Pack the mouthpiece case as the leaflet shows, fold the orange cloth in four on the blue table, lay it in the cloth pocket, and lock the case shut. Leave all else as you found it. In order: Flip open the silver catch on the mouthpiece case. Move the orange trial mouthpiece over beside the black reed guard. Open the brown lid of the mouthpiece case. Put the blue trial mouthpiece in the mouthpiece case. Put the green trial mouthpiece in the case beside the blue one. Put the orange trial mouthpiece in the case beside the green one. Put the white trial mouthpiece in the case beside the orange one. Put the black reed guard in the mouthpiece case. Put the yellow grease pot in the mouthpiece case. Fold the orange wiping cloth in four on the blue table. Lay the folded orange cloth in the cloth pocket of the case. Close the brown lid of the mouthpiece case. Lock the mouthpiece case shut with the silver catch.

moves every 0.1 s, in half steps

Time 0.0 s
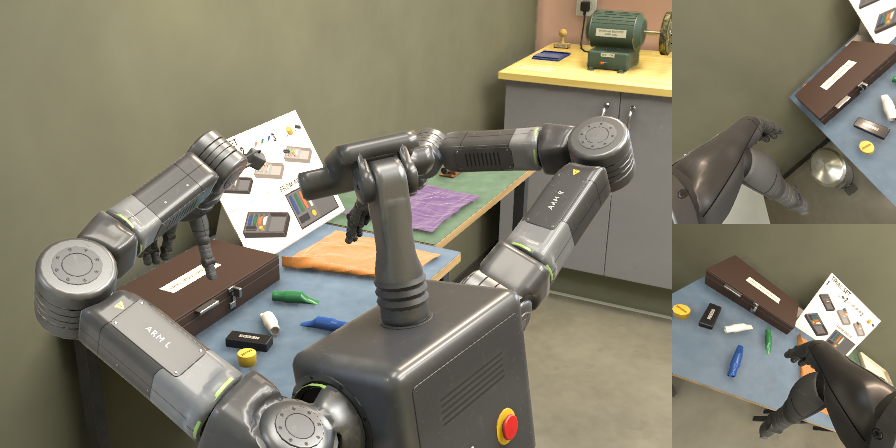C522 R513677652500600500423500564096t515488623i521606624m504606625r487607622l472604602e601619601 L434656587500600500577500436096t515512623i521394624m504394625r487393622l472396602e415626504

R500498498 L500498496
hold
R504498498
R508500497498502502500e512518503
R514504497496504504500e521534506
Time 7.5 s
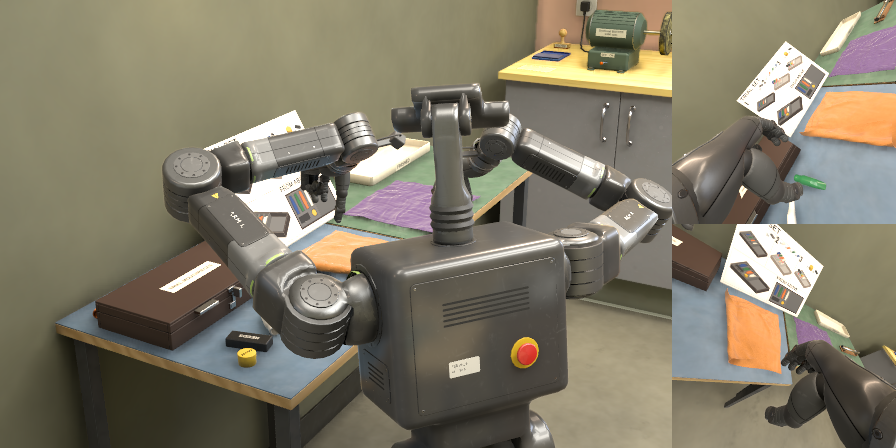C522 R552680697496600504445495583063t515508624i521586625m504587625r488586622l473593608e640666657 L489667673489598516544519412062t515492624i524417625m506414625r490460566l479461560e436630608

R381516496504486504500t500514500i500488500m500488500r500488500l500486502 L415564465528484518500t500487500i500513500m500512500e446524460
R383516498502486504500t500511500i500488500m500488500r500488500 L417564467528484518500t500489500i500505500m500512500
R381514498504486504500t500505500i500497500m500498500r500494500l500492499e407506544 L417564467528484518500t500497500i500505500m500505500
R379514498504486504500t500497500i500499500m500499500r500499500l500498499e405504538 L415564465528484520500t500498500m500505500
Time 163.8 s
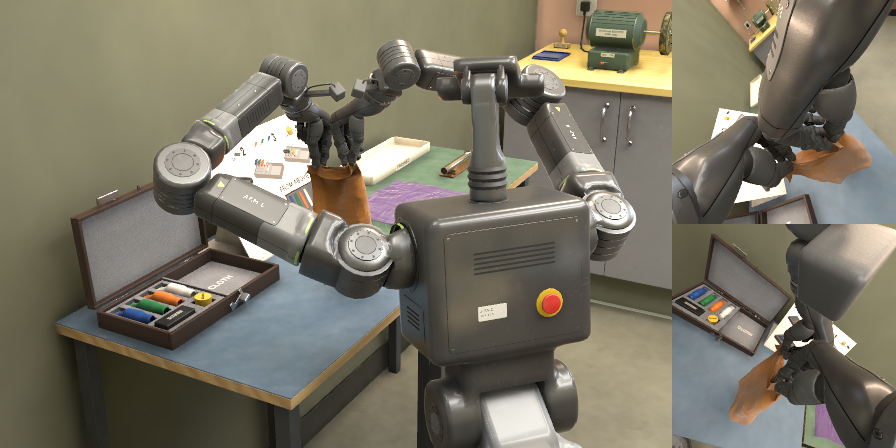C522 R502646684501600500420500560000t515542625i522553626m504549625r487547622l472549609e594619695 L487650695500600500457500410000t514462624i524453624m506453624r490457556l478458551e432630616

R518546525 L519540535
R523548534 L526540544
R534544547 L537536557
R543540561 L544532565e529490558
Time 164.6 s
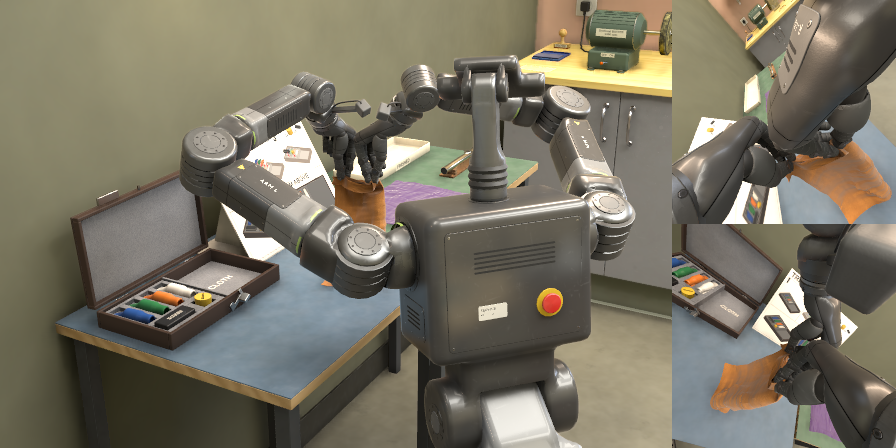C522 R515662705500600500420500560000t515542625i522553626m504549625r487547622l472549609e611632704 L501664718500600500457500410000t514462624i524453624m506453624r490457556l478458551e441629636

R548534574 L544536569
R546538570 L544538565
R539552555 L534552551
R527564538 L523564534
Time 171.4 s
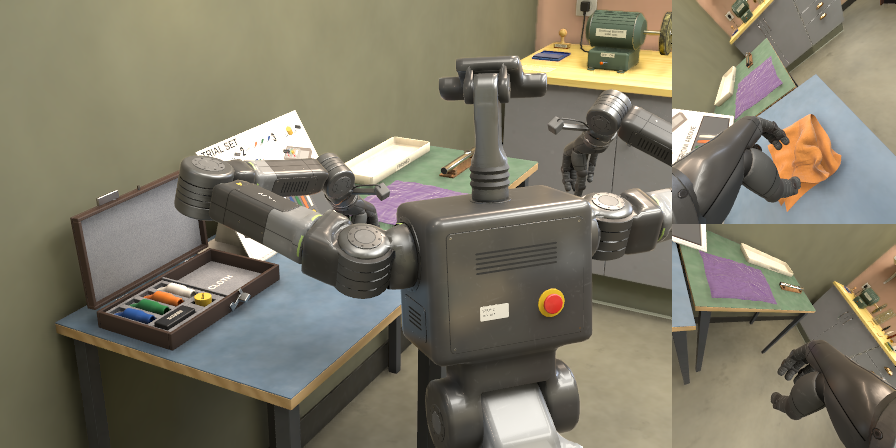C522 R625676720499600500489500599027t515526624i521568625m504568625r487567622l472570610e689658655 L509703707500600499454499411051t515486624i524420625m506421625r490460566l479461560e437642637

R502496500500502498500
R498498498
hold
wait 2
R496498496 L498498498
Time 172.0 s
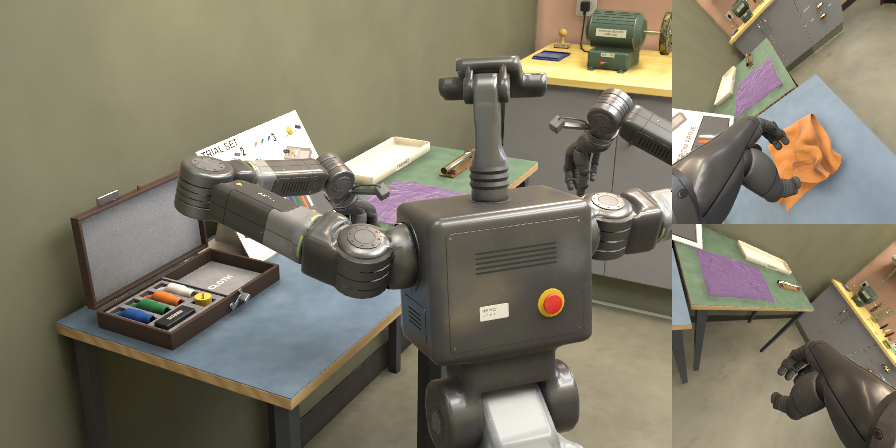C522 R625676720500600499489501599027t515526624i521568625m504568625r487567622l472570610e689658655 L509703707500600499454499411051t515486624i524420625m506421625r490460566l479461560e437642637

R494496497 L496498498
R496496496
hold
hold
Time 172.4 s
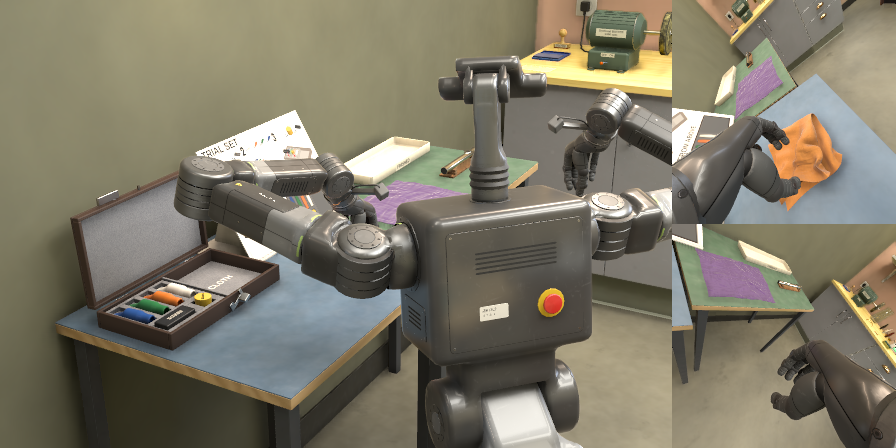C522 R625676720500600499489501599027t515526624i521568625m504568625r487567622l472570610e689657656 L508703707500600499454499411051t515486624i524420625m506421625r490460566l479461560e436642637

L504514502502502500500
L508532505502504500500
L510544505502506500500
L510540505
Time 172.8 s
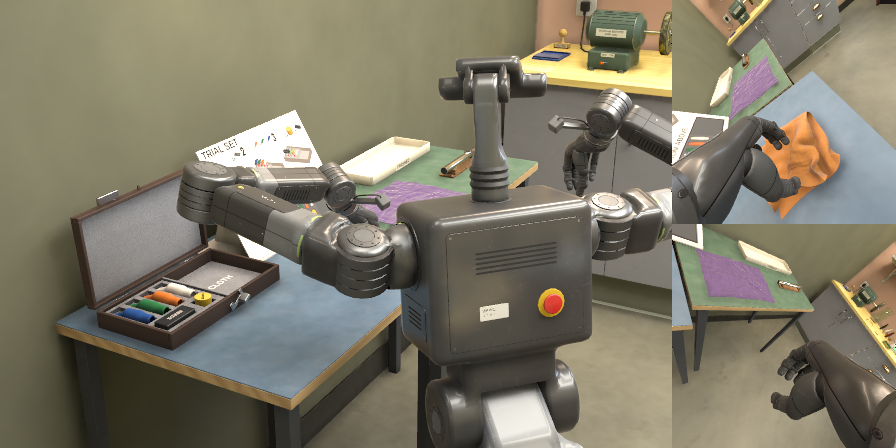C522 R625676720500600499489501599027t515526624i521568625m504568625r487567622l472570610e689657656 L510709708500600500452500412051t515486624i524420625m506421625r490460566l479461560e437645639

L506534501500504500500
L502526500
L500514498
hold
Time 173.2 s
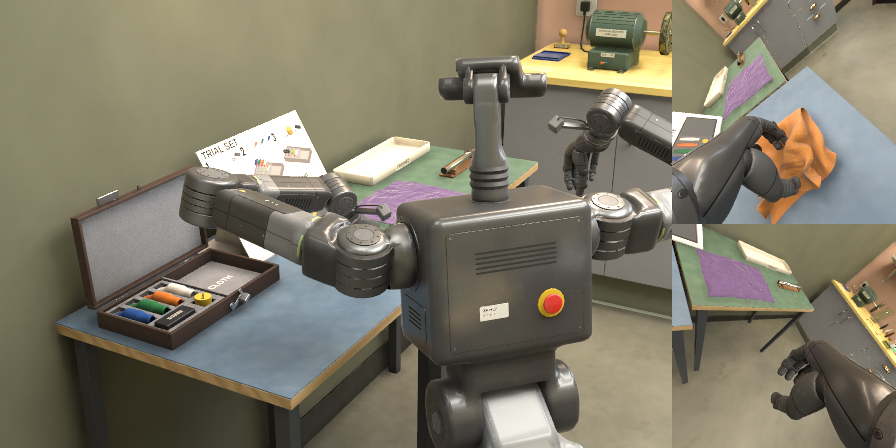C522 R625676720500600499489501599027t515526624i521568625m504568625r487567622l472570610e689657656 L511714709500600500451500413051t515486624i524420625m506421625r490460566l479461560e438648641

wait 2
L498502498
L498506498
L498510498
L498510496
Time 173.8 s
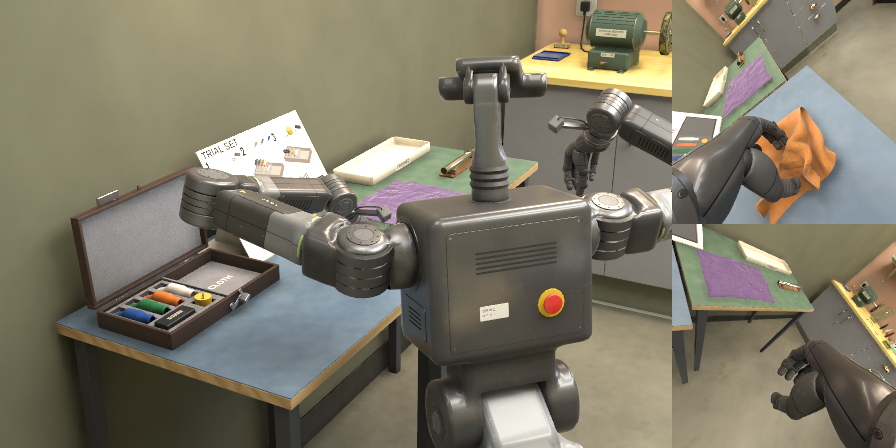C522 R625676720500600499489501599027t515526624i521568625m504568625r487567622l472570610e689657656 L511715709500600500451500413051t515486624i524421625m506421625r490460566l479461560e438648641

L498512496t500499500
hold
Lt500495500i500505500m500505500
hold
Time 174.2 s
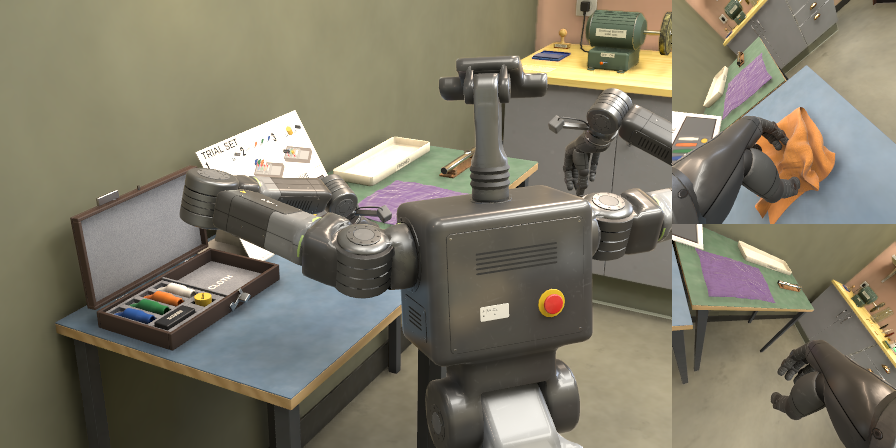C522 R625676720500600499489501599027t515526624i521568625m504568625r487567622l472570610e689657656 L511715709500600500451500413049t515486624i524422625m506422625r490460566l479461560e438648641

L498510498m500505500
Li500505500m500505500
Li500505500m500505500
Lt501499500i500505500m500505500
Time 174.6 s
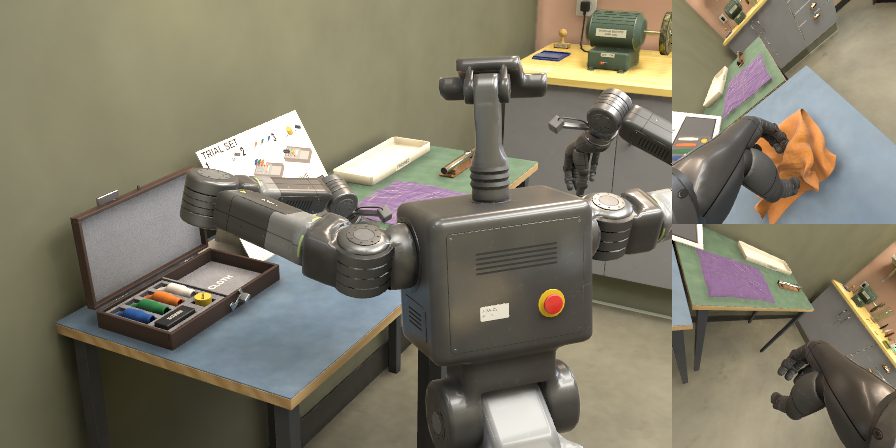C522 R625676720500600499489501599027t515526624i521568625m504568625r487567622l472570610e689657656 L511715709499600500451500413043t514486624i524427625m506428625r490460566l479461560e438648641

Li500505500m500505500
Li500505500m500505500
Li500505500m500505500
Lt501499501i500505500m500505500
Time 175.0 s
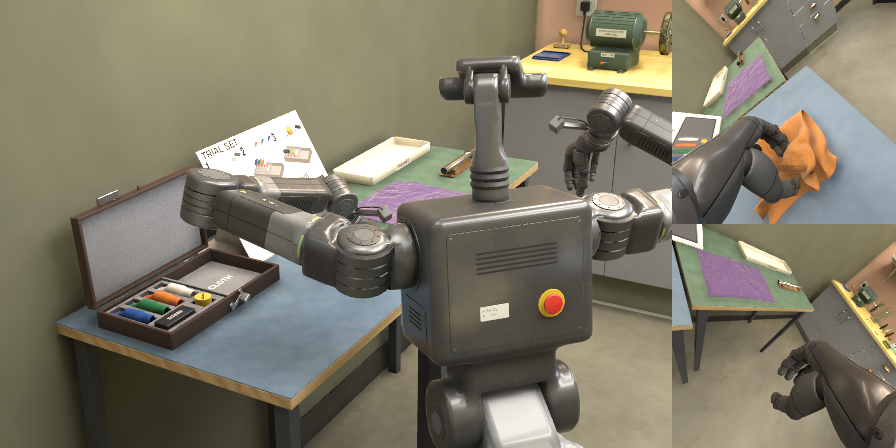C522 R625676720500600499489501599027t515526624i521568625m504568625r487567622l472570610e689657656 L511715709500600500451500413039t514487624i524432626m506434625r490460566l479461560e438648641

Li500505500m500505500
Li500506500m500505500
Li500506500m500505500
Li500506500m500505500
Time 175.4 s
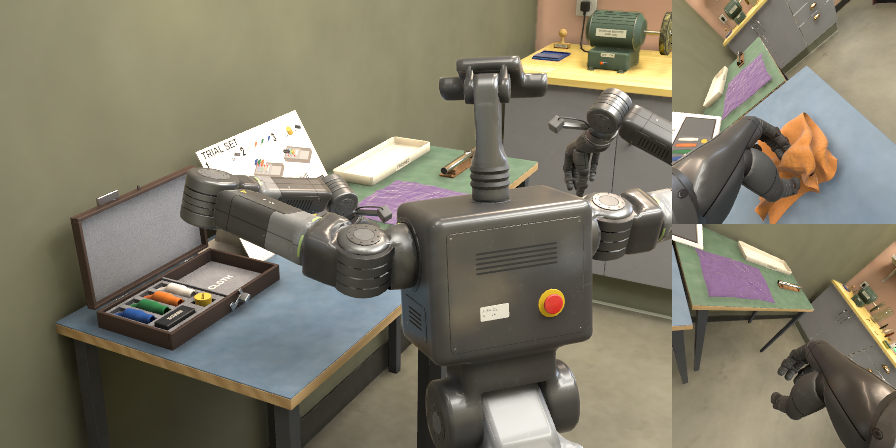C522 R625676720500600499489501599027t515526624i521568625m504568625r487567622l472570610e689657656 L511715709500600500451500413032t514487624i524438626m506440625r490460566l479461560e438648641

Li500506500m500505500
Li500506500m500505500
Li500507500m500505500
Li500507500m500505500
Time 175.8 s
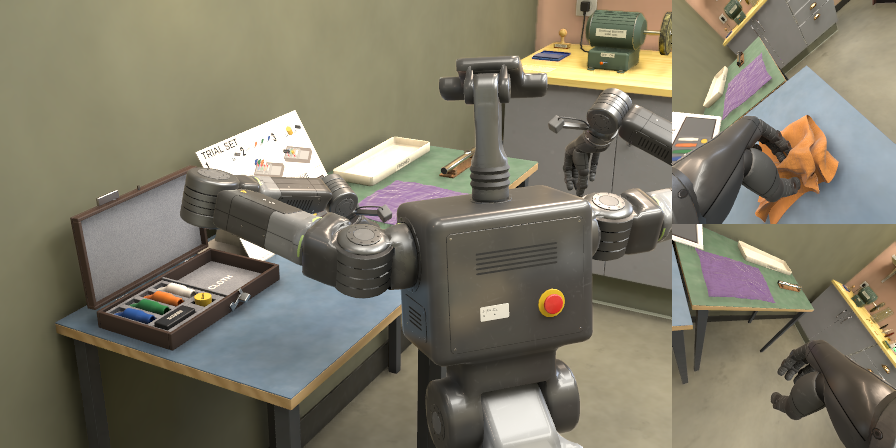C522 R625676720500600499489501599027t515526624i521568625m504568625r487567622l472570610e689657656 L511715709499600500451500413026t514487625i524445626m506446625r490460566l479461560e438648641

Li500507499m500505500
Li499507498m500505500
Lm500505500
Lt501486499i498505499m500503498l500500499
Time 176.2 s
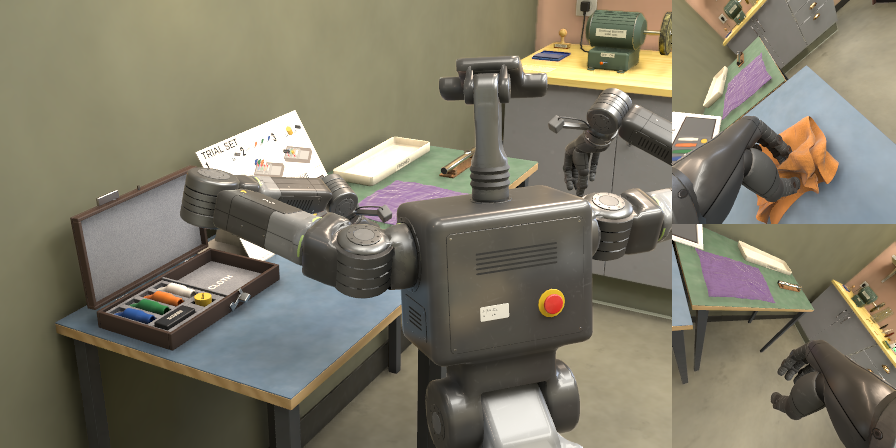C522 R625676720500600499489501599027t515526624i521568625m504568625r487567622l472570610e689657656 L511715709499600500451500413019t514486625i523452625m506452626r490460566l479461560e438648641

Lt503469494i496511496m499510494r500499498l500500498
Lt505455485i494517491m498516489r500500497l501500497
L498510498502500498500t505457482i494517490m497517489
Lt505462483m497515491r500500497l501499497
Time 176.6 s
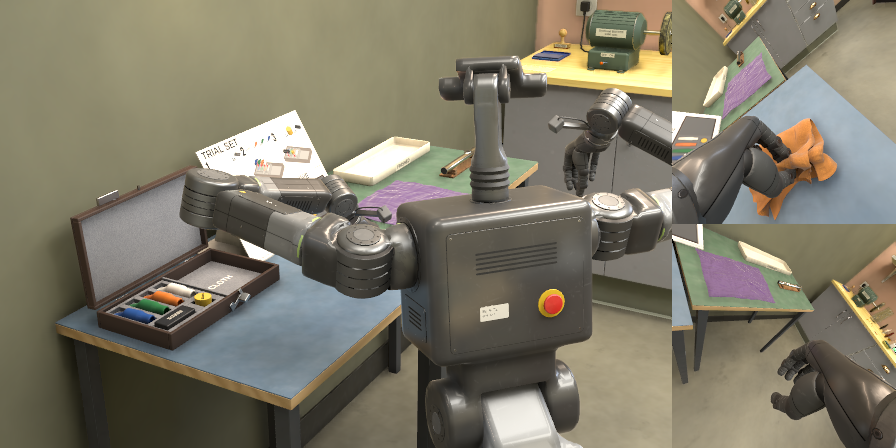C522 R625676720500600499489501599027t515526624i521568625m504568625r487567622l472570610e688657656 L511715709500600500451500413001t515473623i522456623m506456622r490460563l479461557e438648641

Lt505462483r500500497
Lt505461482i494515491l500500498
Lt505460482r500500497l500500498
L498498500l500500498
L498490500t505460482r500499497l500499498
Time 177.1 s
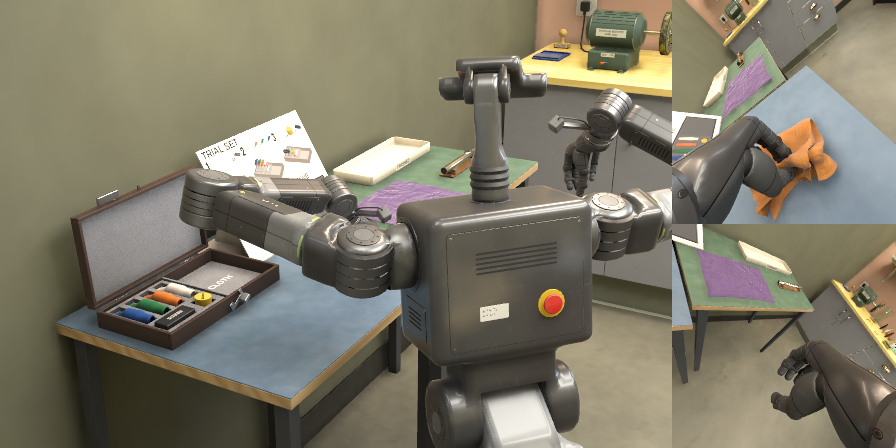C522 R625676720500600499489501599027t515526624i521568625m504568625r487567622l472570610e689657656 L511715709500600500451500413001t515472623i523456623m506456623r490460559l479460554e438648641

L498482500l500499498
L500470502m497516489r500499498
L502456504r500499498l500499499
L504450506l500499499
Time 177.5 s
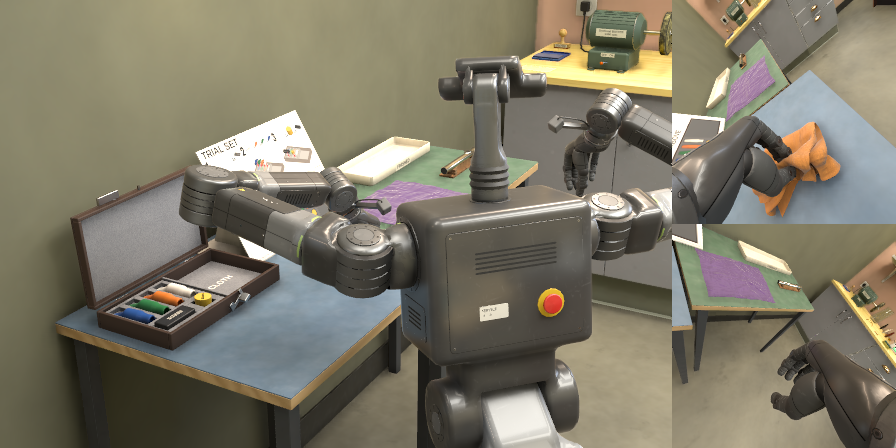C522 R625676720500600499489501599027t515526624i521568625m504568625r487567622l472570610e689657656 L511710709500600500451500413001t515472623i523455624m506456624r490459557l478459552e438646640

L505454508r499499499
L502470504r499498499
hold
hold
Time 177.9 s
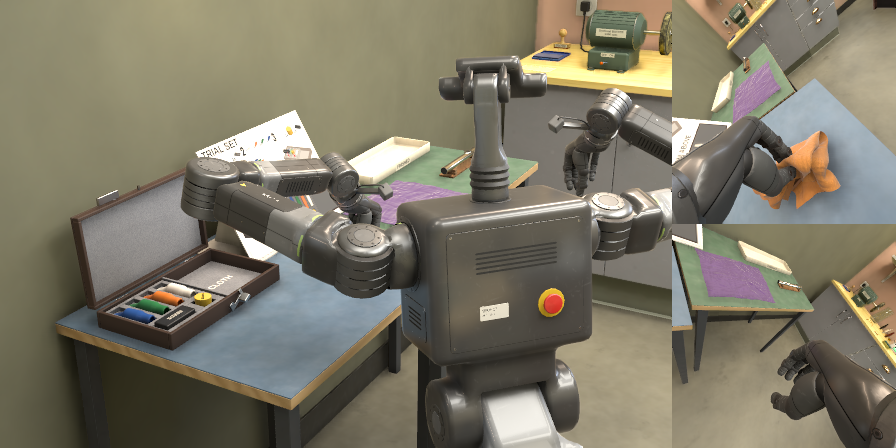C522 R625676720500600499489501599027t515526624i521568625m504568625r487567622l472570610e689657656 L512704711500600500451500413001t515472623i523455624m506456624r490457556l478458551e438644641

L498498498
hold
hold
L498480496
L494460495e501478492
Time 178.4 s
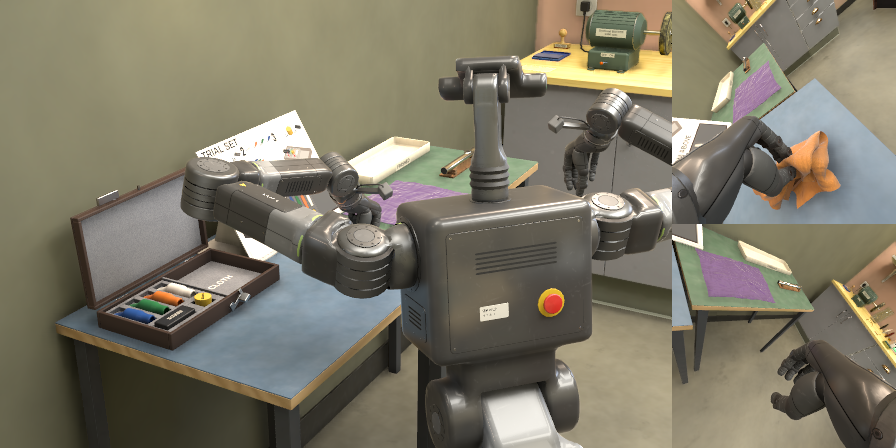C522 R625676720500600499489501599027t515526624i521568625m504568625r487567622l472570610e689657656 L512703711500600500451500413001t515472623i523455624m506456624r490457556l478458551e438643640

L487438493e496470482
L481430490e490472475
L463432487e483482461
L442444483e478490454
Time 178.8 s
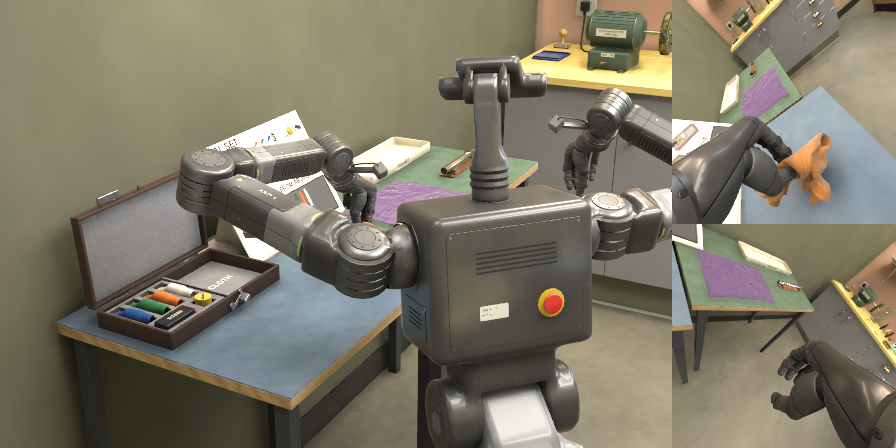C522 R625676720500600499489501599027t515526624i521568625m504568625r487567622l472570610e689657656 L508691709500600501451501413001t515472623i523455624m506456624r490457556l478458551e437638635

L424466480e469506444
L416478481e467514439
L412488479
L412492479498502500500
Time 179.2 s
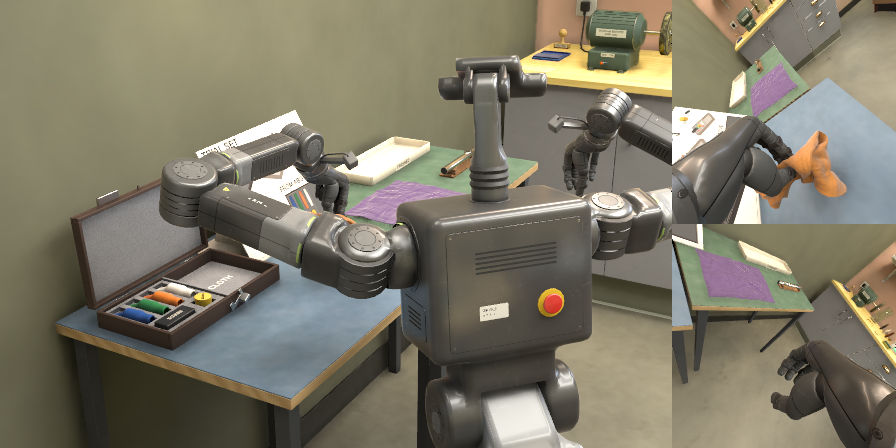C522 R625676720500600499489501599027t515526624i521568625m504568625r487567622l472570610e689657656 L492686706500600501451501413001t515472623i523455624m506456624r490457556l478458551e431640624

L414492479
L412492481500502500500
L412492479
L414492479e488516451
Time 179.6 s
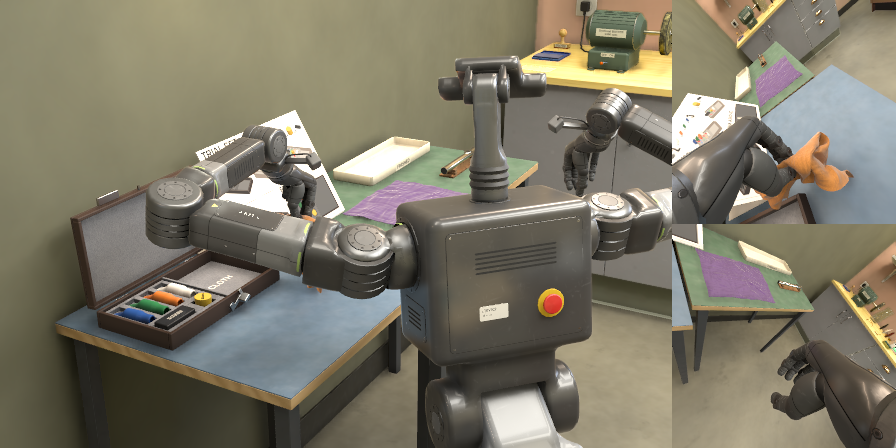C522 R625676720500600499489501599027t515526624i521568625m504568625r487567622l472570610e689657656 L475684702500600501450501414001t515472623i523455624m506456624r490457556l478458551e426645613

L414492479e490510457
L412492481498502500500e493510460
L412490481
L414492481
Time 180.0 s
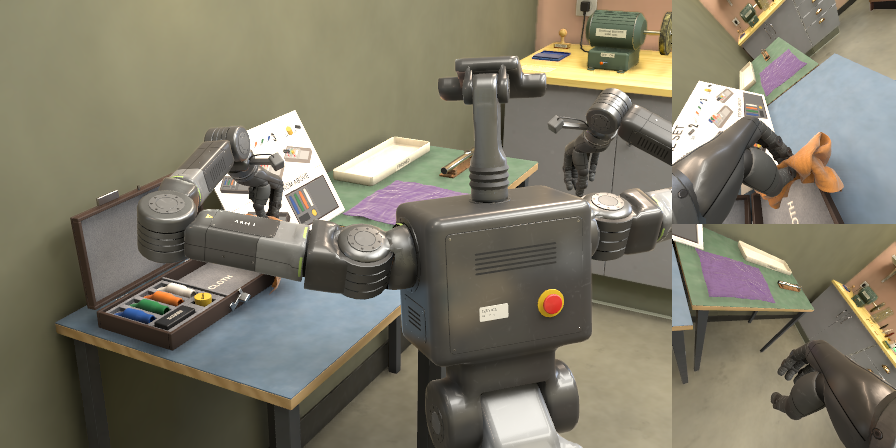C522 R625676720500600499489501599027t515526624i521568625m504568625r487567622l472570610e689658656 L458683699501600500449500414001t515472623i523455624m506456624r490457556l478458551e424648605

L414490479
L414492479
L416492479500502500500
L416492481
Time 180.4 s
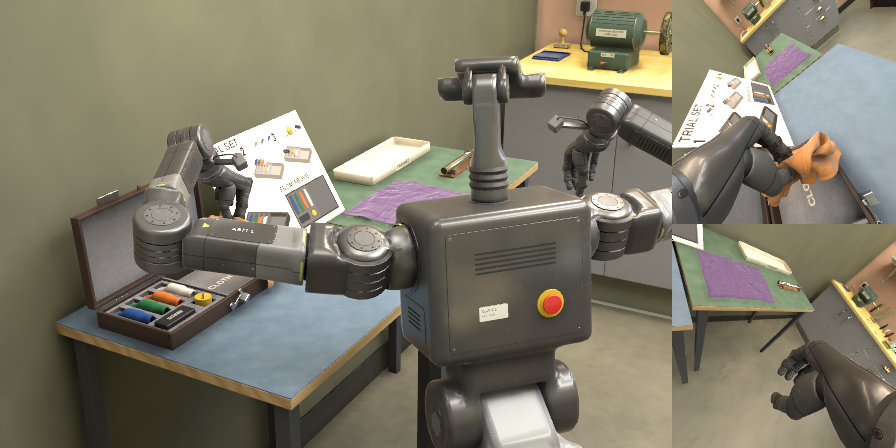C522 R625676720500600499489501599027t515526624i521568625m504568625r487567622l472570610e689658656 L441682695501600500448500414001t515472623i523455624m506456624r490457556l478458551e424650600

L428494484
L445494489e498498494
L471496492e498496496
L490496497e500496498
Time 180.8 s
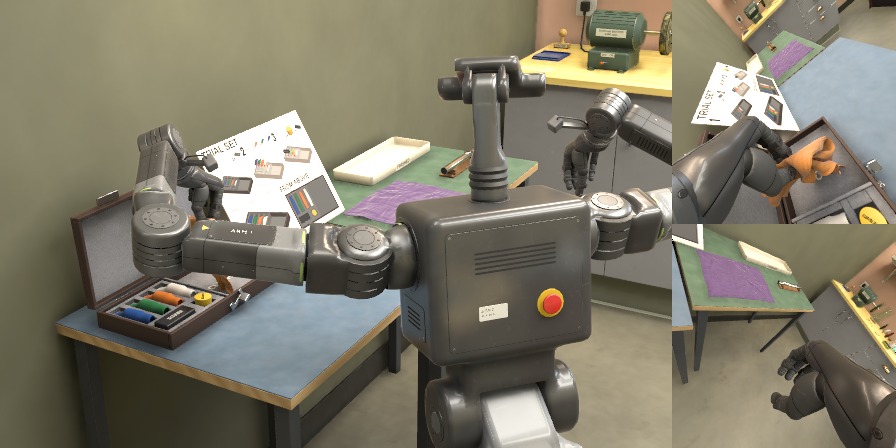C522 R624676720500600499489501599027t515526624i521568625m504568625r487567622l472570610e689657656 L430681692501600500448500415001t515472623i523455624m506456624r490457556l478458551e423651599

Le500498500
hold
hold
hold
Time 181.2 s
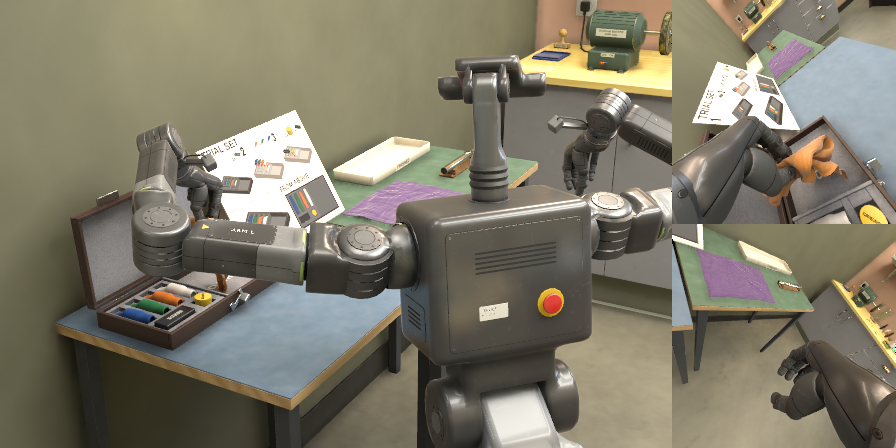C522 R624676720500600499489501599027t515526624i521568625m504568625r487567622l472570610e689657656 L430681692501600500448500415001t515472623i523455624m506456624r490457556l478458551e423650599

hold
L502498500
hold
hold
hold
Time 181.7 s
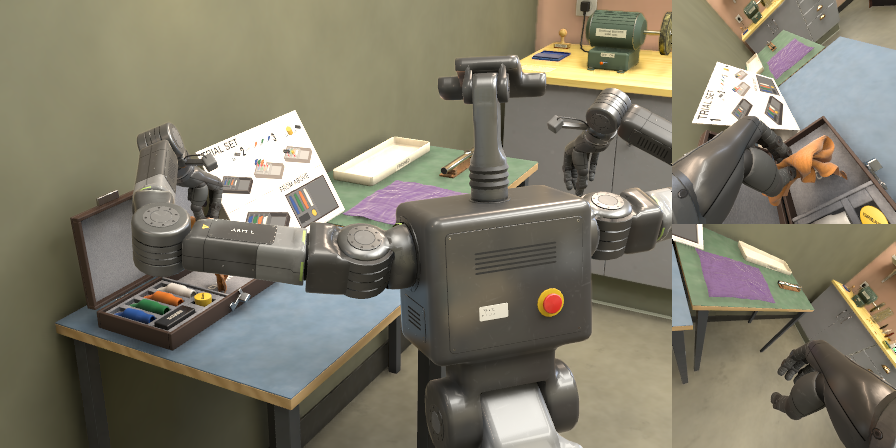C522 R624676720500600499489501599027t515526624i521568625m504568625r487567622l472570610e689657656 L430681693501600500448500415001t515472623i523455624m506456624r490457556l478458551e423650599

L500498496500494500500
L497498492500486500500
L493496489500474500500
L491496487500466500500
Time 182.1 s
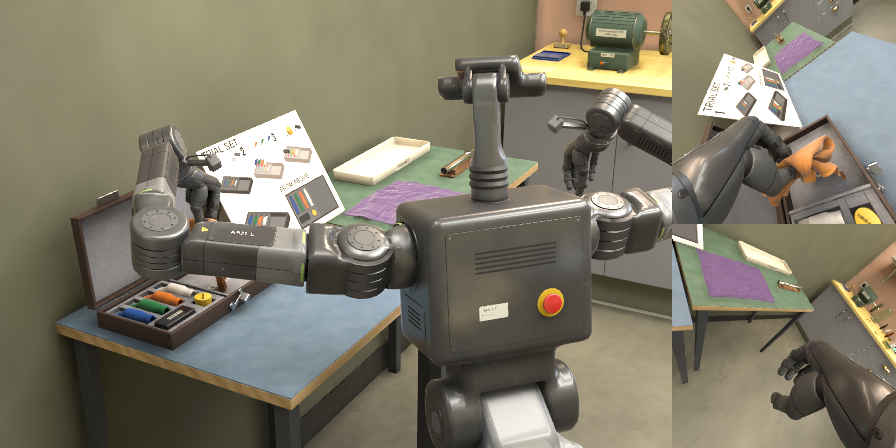C522 R624676720500600499489501599027t515526624i521568625m504568625r487567622l472570610e689657656 L429681691501600500459500409001t515472623i523455624m506456624r490457556l478458551e423651597

L489496485500460500500
L489498483500460500500
L489496483502458500500
L489496485500458502500
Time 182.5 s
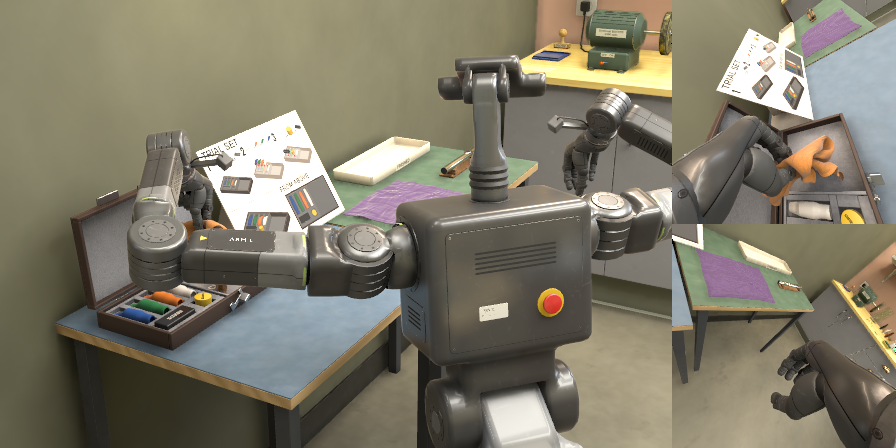C522 R624676720500600499489501599027t515526624i521568625m504568625r487567622l472570610e689657656 L426681688501600500485501401001t515472623i523455624m506456624r490457556l478458551e423653591

L489496485500460502500
L489498485500460500500
L489498485500458500500
L489496485500458500500
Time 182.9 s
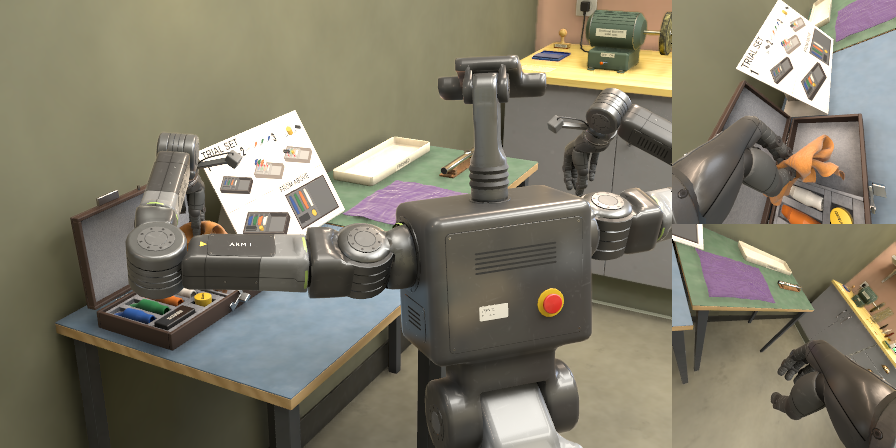C522 R624676720500600499489501599027t515526624i521568625m504568625r487567622l472570610e689657656 L424680686500600500513500401001t515472623i523455624m506456624r490457556l478458551e423654587

L489496485500458500500
L489496485500460500500
L489496485500460500500
L489496485500460500500
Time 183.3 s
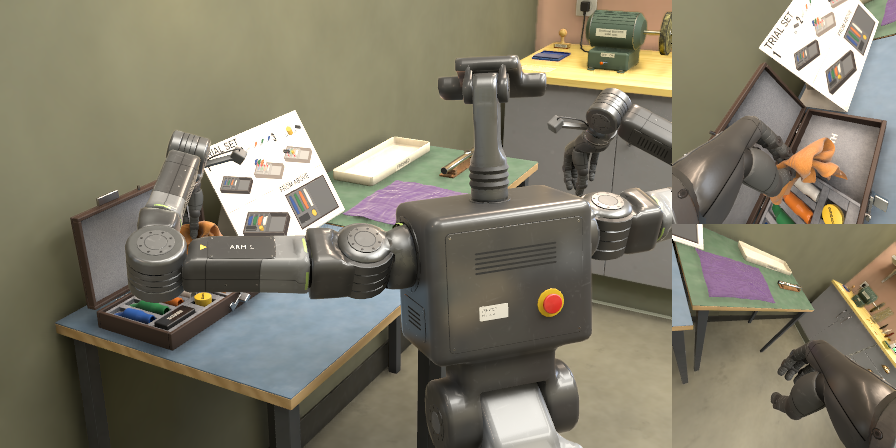C522 R624676720500600499489501599027t515526624i521568625m504568625r487567622l472570610e689657656 L422680683500600501540501408001t514471623i523456624m506456624r490457556l478458551e424655585

L489498485500458500500
L489498485498458500500
L489498485498458500500
L489496485500460500500
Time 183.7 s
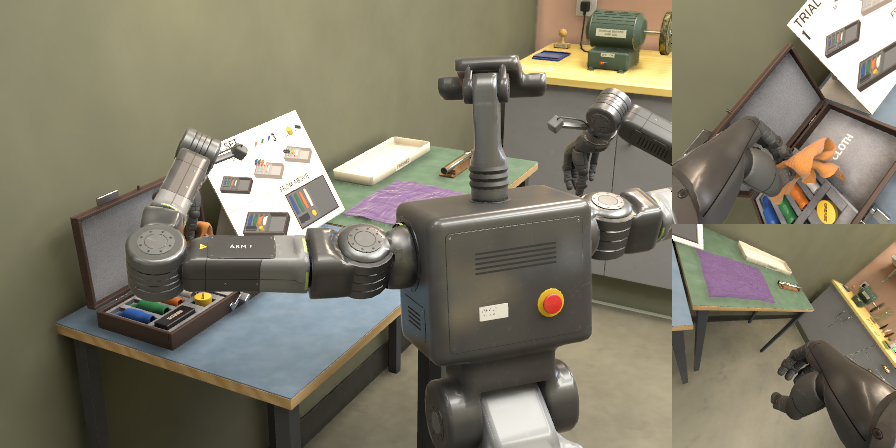C522 R624676720500600499489501599027t515526624i521568625m504568625r487567622l472570610e689657656 L419680680500600500564500423001t514471623i523456624m506456624r490457556l478458551e424654585

L489496485500460500500
Re500502500 L489498487500462500500e501488508
L494506495500468502500
L500516502500478502500
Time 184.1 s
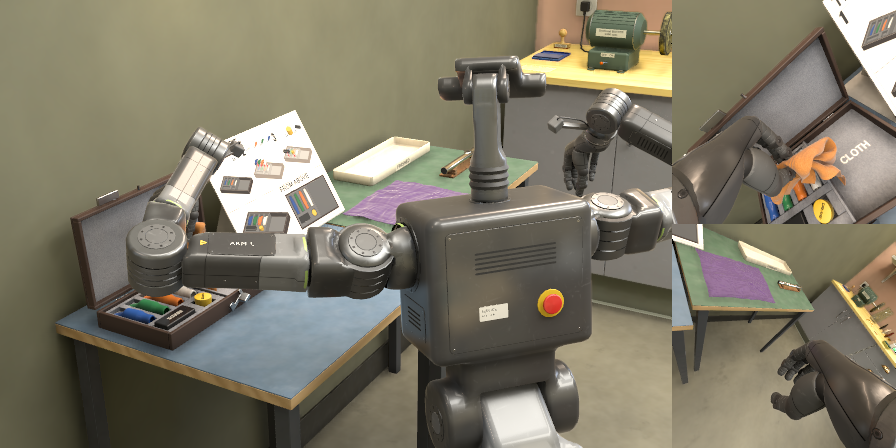C522 R625676720500600499489501599027t515526624i521568625m504568625r487567622l472570610e689657656 L417680678500600501581501441001t514471623i523456623m506456624r490457556l478458551e424653587

L509528515498488500500
L516534527
L521534536
L523530540
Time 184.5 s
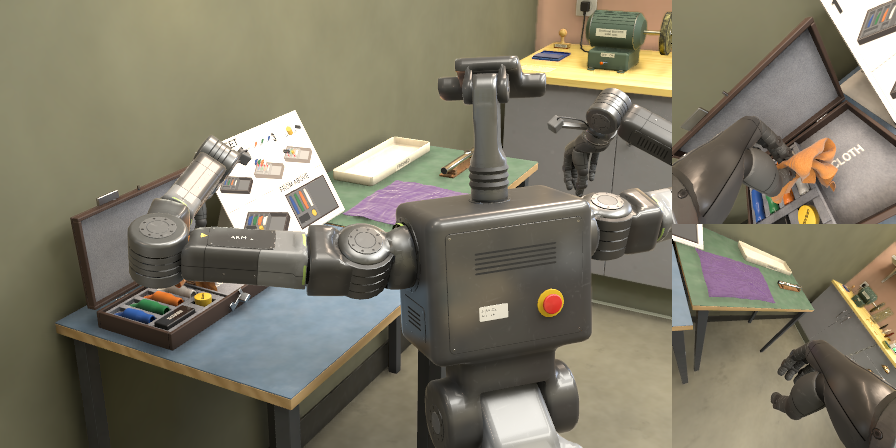C522 R624676720500600499489501599027t515526624i521568625m504568625r487567622l472570610e689657656 L421687683500600500582500443001t514471623i523456623m506456624r490457556l478458551e423652592

L526528544
L526526544
L526530542
L525532538
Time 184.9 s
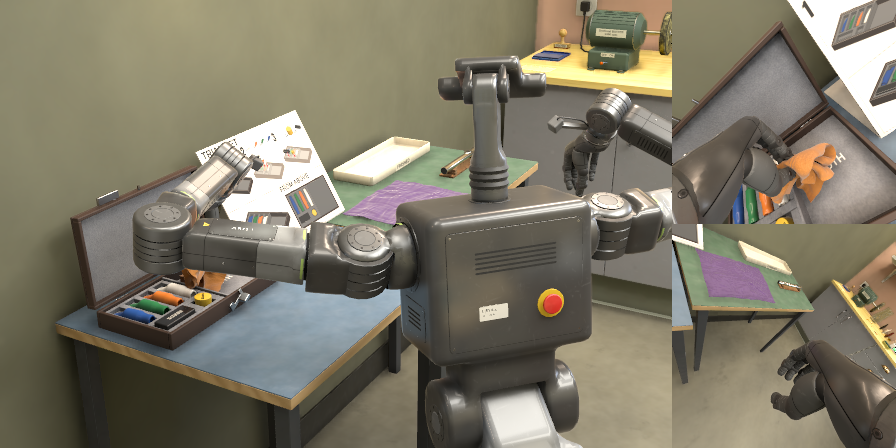C522 R625676720500600499489501599027t515526624i521568625m504568625r487567622l472570610e689657656 L425693692500600500583500444001t514471623i523456623m506456624r490457556l478458551e424650600

L525536536502500500500
L525536532
L524538522
L523540514e504500526
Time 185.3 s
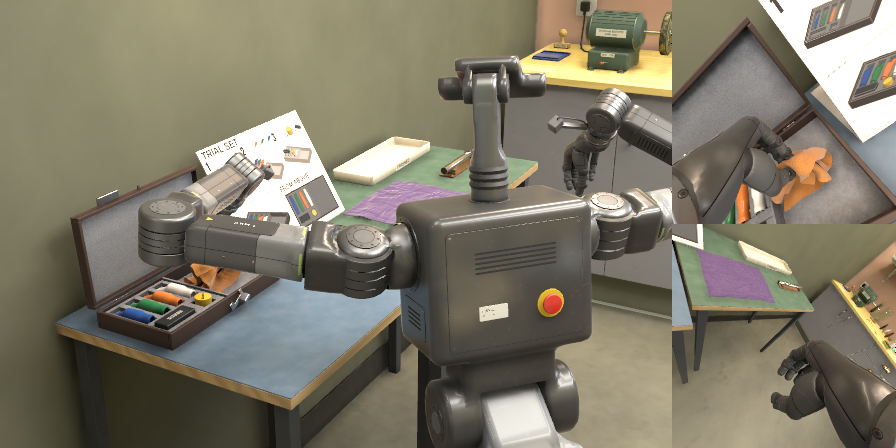C522 R625676720500600499489501599027t515526624i521568625m504568625r487567622l472570610e689657656 L430701698500600500582500443001t514471623i523456623m506456624r490457556l478458551e424651608

L520538504
L518532498
L512520497
hold
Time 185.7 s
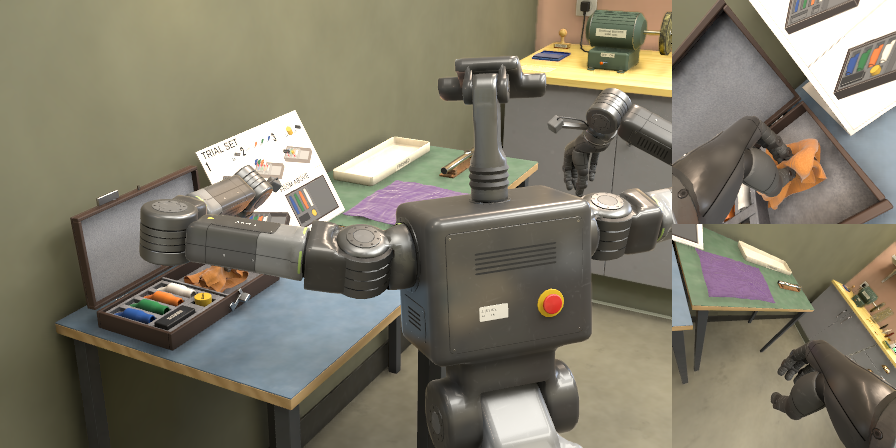C522 R625676720500600499489501599027t515526624i521568625m504568625r487567622l472570610e689658656 L433707698500600501582500443001t514471623i523456623m506456624r490457556l478458551e425651610

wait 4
L498498496
hold
hold
hold
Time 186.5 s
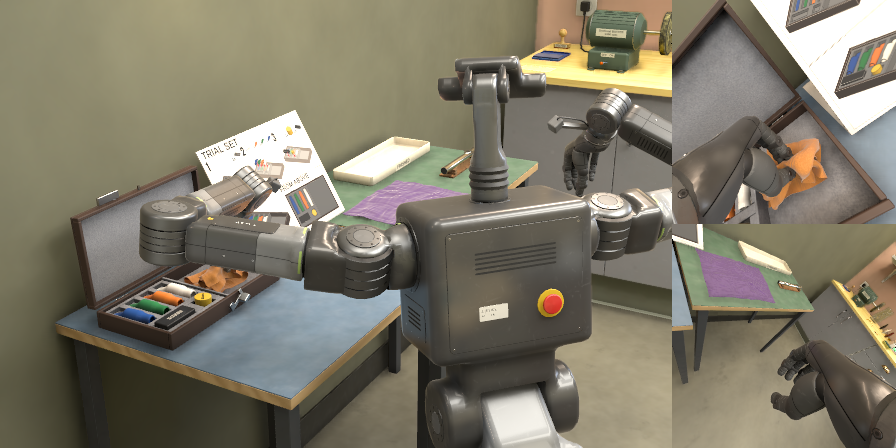C522 R625676720500600499489501599027t515526624i521568625m504568625r487567622l472570610e689658656 L433707698500600501582500443001t514471623i523456623m506456624r490457556l478458551e424651609

L506504501
L512512503
L514520503
L512520501
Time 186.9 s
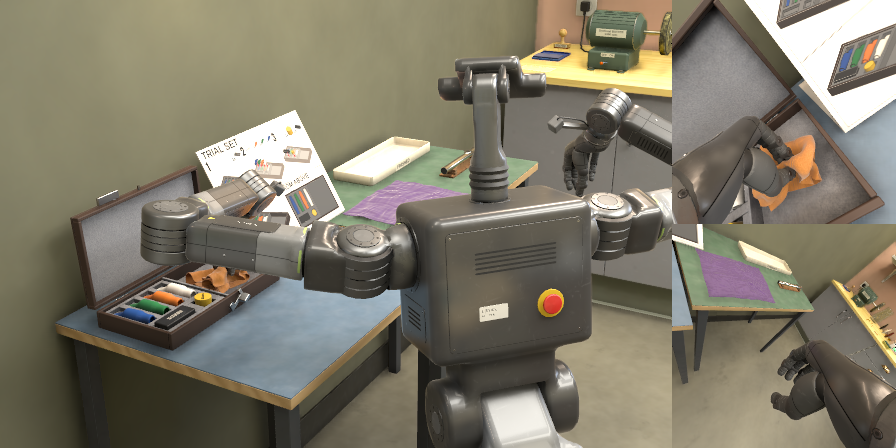C522 R625676720500600499489501599027t515526624i521568625m504568625r487567622l472570610e689658656 L435709699500600501582500443001t514471623i523456623m506456624r490457556l478458551e425652611

L506518501
L504516500
L500512498
L500504498
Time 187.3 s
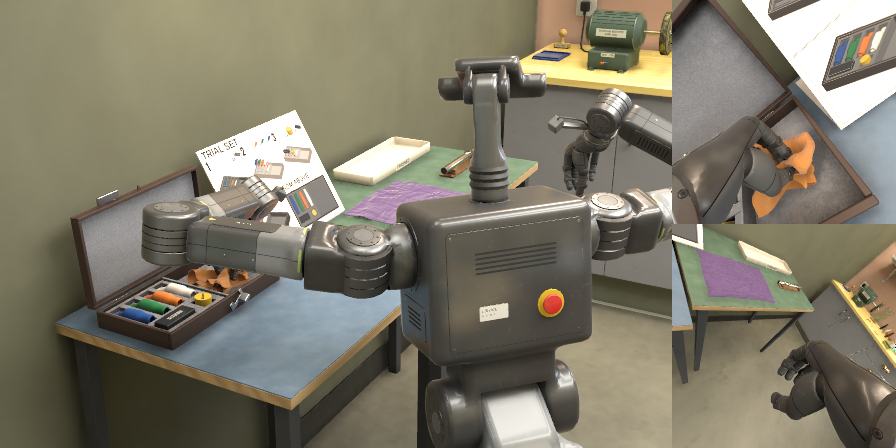C522 R625676720500600499489501599027t515526624i521568625m504568625r487567622l472570610e689658656 L436712699500600501582500443001t514471623i523456623m506456624r490457556l478458551e425653612

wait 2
Lt505465485i495512494m498512492r500500501
Lt503484495i501493501m500492499l501502502
Lt501509501i503470504m501471503r500502505l500501505
Lt501519501i501462502m500466502r500503509l501502505
